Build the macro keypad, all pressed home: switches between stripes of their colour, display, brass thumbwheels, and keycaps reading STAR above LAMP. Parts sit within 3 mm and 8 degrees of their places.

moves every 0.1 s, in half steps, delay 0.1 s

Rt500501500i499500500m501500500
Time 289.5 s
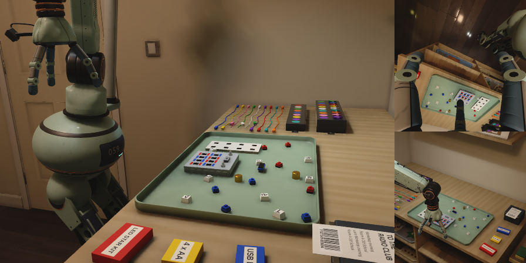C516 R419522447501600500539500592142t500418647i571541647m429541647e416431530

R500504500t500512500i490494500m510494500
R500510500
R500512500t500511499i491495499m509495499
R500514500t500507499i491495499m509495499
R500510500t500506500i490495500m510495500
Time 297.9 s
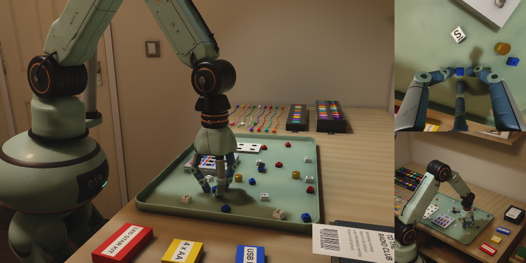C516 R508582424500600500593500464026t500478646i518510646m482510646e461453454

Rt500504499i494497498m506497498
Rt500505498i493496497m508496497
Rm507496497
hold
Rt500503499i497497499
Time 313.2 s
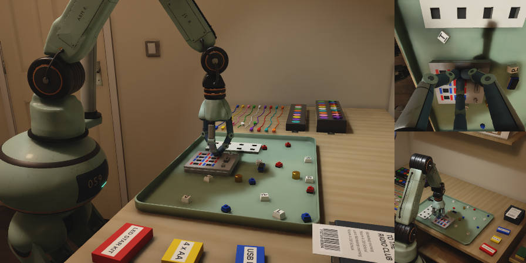C516 R512576475500600500565500424004t500490646i509505646m491505645e459445478

R498480499t500498500i501500500m499500499
R498478499t500496500i503502499m497502499
R500480500t500494500i505503499m495503499
R500488500t500491500i509505500m492505501
Rt500493501i508505501m493504502
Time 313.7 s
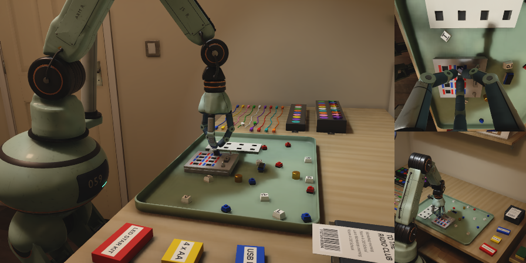C516 R512571475500600500565500424012t500485645i511506645m488507644e456443478

Rt500495501m494503502
Ri503502501
Rm498501501
Rt500499500
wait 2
R500492500
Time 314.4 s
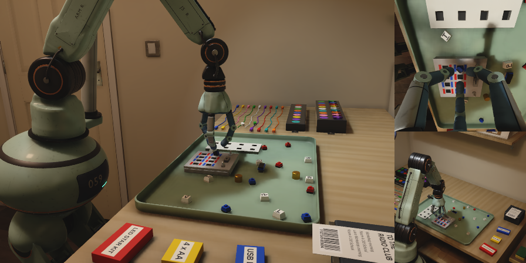C516 R512571475500600500565500424027t500478646i519511646m481511647e455442478

R500482500
R500480500
R500482500
R500488500
hold
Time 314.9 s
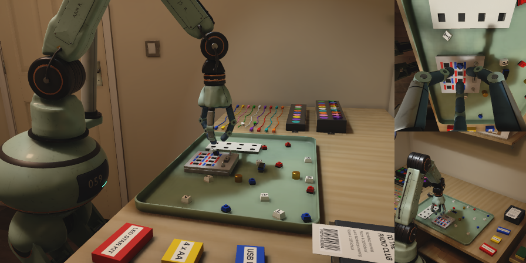C516 R512567475500600500565500424027t500478646i519511646m481511647e453441478

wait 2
Rt500497501i503502501m497502501
Rt500483505i515509505m485509505
Rt500463506i534520505m467520505
Rt500452501i545526500m455526500
Rt500458496i539522496m461523496
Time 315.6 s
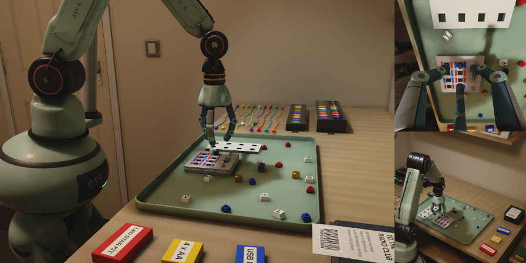C516 R512567475500600500565500424059t500462651i532519651m468518651e452441478

Rt500473494i524514494m476514494
hold
hold
hold
hold
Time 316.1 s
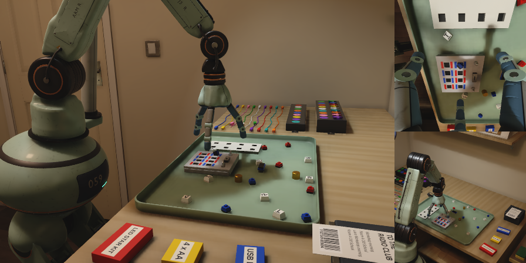C516 R512567475500600500565500424142t500418647i571541647m430541647e452441478

Rt500513500i489494500m510494500
hold
Rt500511500i490494500m509495500
Rt500507499i491494499m509495499
Rt500506500i490494500m509495500
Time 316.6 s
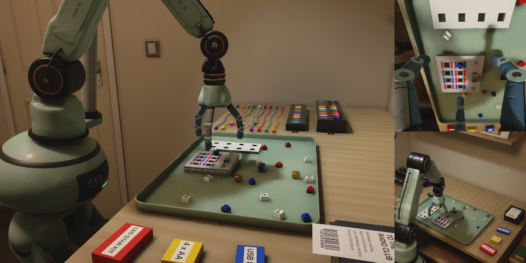C516 R512567475500600500565500424123t500430647i560535647m439535647e452441478

Rt500505500i490494500m509495500
Rt500506500i489494500m510494500
Rt500507500i490494500m510494500
Rt500508500i490494500m510494500
Rt500508500i489494496m510494499
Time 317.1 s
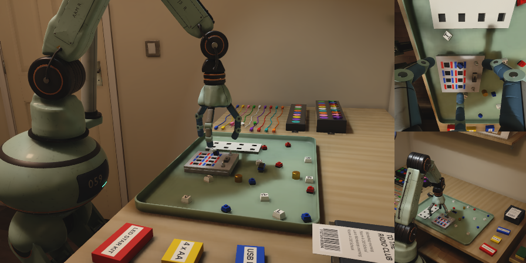C516 R512567475500600500565500424095t500440647i546526647m453527647e452441478

Rt500508500i490494493m510494495
Rt500508500i489494488m510494491
Rt500508500i490494489m511493487
Rt500512494i490494493m510494490
Rt500512491i491495497m509495494
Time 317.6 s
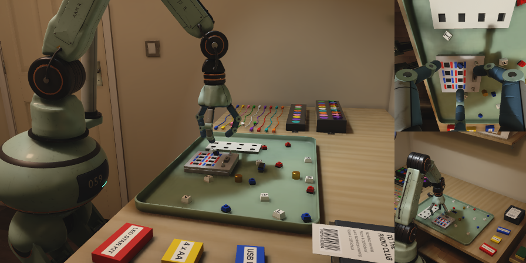C516 R512567475500600500565500424062t500452647i529517636m469518638e452441478

Rt500512488i495497499m509495498
Rt500512491i495497500m505497500
Rt500509494m505498500
Rt500507498
Rt500505499m502499500
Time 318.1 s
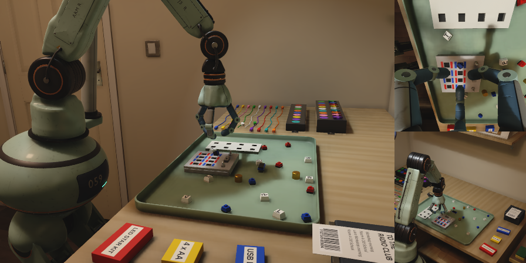C516 R512567475500600500565500424034t500471633i520511633m480512633e452441478

Rt500505500
hold
Rt500504499i496498498m503498498
Rt500500499i499500500m500500499
Rt500501500
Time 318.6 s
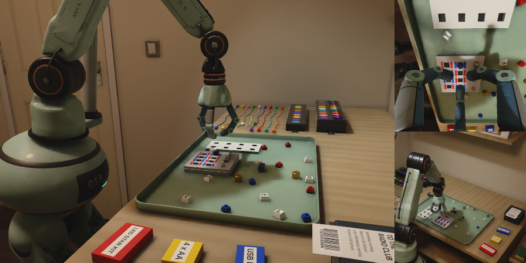C516 R512567475500600500565500424025t500478632i517510632m483510632e452441478

Rm499501501
Ri501500500
Ri501500500
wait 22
R500508503501500498500
R500516503
R502518501
R502520501
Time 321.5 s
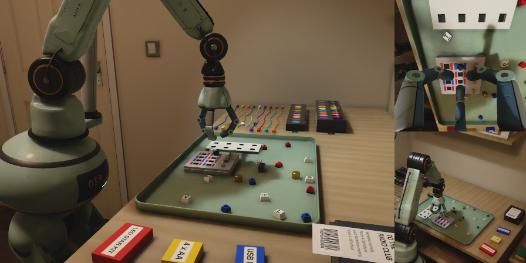C516 R512568476500600500565500424026t500479633i518510633m482511633e453441478

R500526503
R500532503
R500532500
R500528500
R500520500
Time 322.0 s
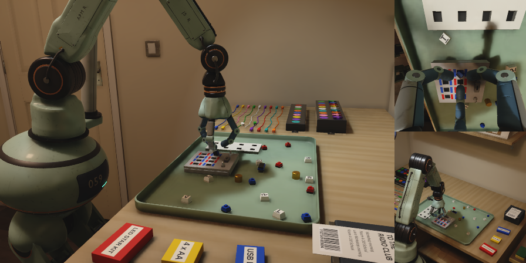C516 R512576476500600500565500424026t500479633i518510633m482511633e458444478

R500514500
hold
hold
hold
R501502498
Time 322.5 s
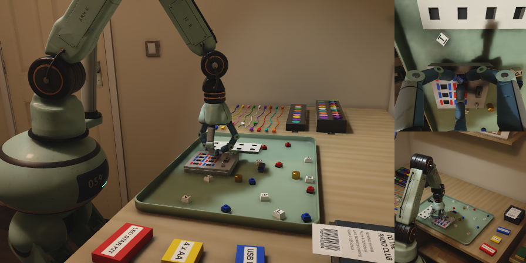C516 R512579476500600500565500424026t500479633i518510633m482511633e460446478

R501506498
R501508498499498502500
R500508500
R500508500500500500500
R500510500
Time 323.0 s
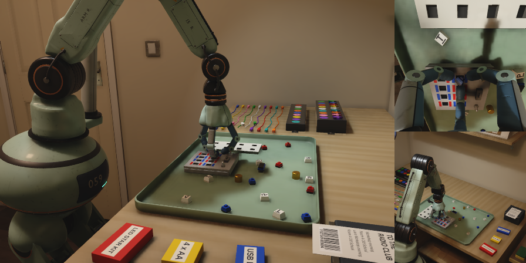C516 R512581476500600500566500425026t500479633i518510633m482511633e462447478

R500500500
hold
hold
hold
hold
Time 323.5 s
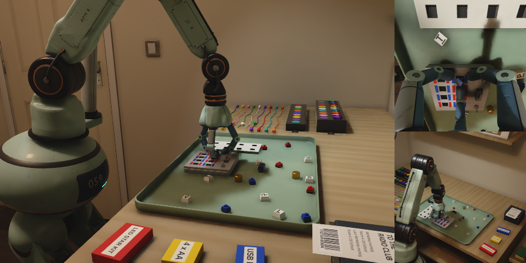C516 R512581476500600500566500425026t500479633i518510633m482511633e462447478

hold
Rt500505500i496498500m504497500
hold
R500502500500502500500i496498500m504497500
Rt500504500i496498500m504497500
